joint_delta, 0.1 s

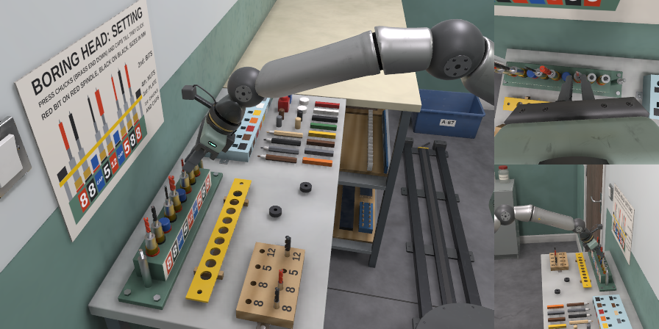R joints -18 53 -16 59 20 35 -11, 828 142 963, 57 10 -82, 17 -99 0, 15. Torso joints 481. Base. Camera 527 861 1515, 19 -79 -59, -97 -22 -2

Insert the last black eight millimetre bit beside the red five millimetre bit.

R466426497617491463502506 B500500500
